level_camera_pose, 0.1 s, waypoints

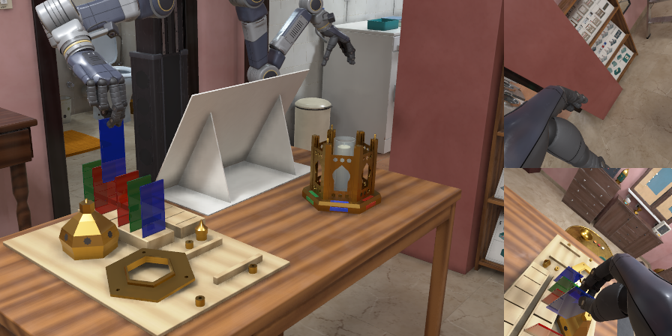R -271 315 1186, 8 99 -8, 74 -11 -67, 0, tips 15 40 124, 23 53 125, 6 54 125, -10 40 62, -21 40 56. L 319 382 2284, 0 100 0, -93 0 -37, 96, tips 15 12 123, 21 -106 124, 4 -106 125, -13 -107 122, -28 -104 102. Base. Camera 553, 0 33 94, 100 -1 0
R432579546508599492574489433000t500500500i500500500m500500500r500500500l500500500 L580595821500600500407500463096t500500500i500500500m500500500r500500500l500500500 B500500500

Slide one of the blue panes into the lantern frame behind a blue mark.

R437564548508599493574489434001t502516494i498492497m499494497r500500497l501501498 L580596821500600501407501464096
